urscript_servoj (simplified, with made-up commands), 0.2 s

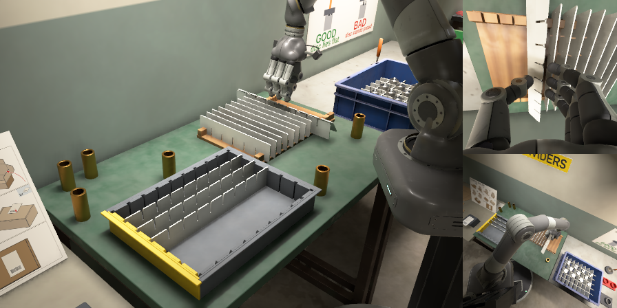R joints 54 37 -13 91 -1 68 -146, 349 -503 961, 9 11 -99, 61 78 14, 24, tips 0 -25 176, 30 23 178, 0 23 178, -30 22 178. Torso joints 768. Base. Camera 433 822 1501, 5 -86 -51, -100 -7 2
servoj([0.9493, 0.6393, -0.2214, 1.5958, -0.0187, 1.1811, -2.5406])
rq_move(214)
set_thumb([0.000, -0.025, 0.176])
set_index([0.030, 0.023, 0.178])
set_middle([0.000, 0.023, 0.178])
set_ring([-0.030, 0.022, 0.178])
set_torso([0.768])
set_base([0.000, 0.000, 0.0000])

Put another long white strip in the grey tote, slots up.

servoj([0.9446, 0.6364, -0.2182, 1.6221, -0.0071, 1.1517, -2.5321])
rq_move(226)
set_thumb([0.000, -0.019, 0.174])
set_index([0.030, 0.020, 0.177])
set_middle([0.000, 0.019, 0.177])
set_ring([-0.030, 0.018, 0.177])
set_base([0.000, 0.000, 0.0001])
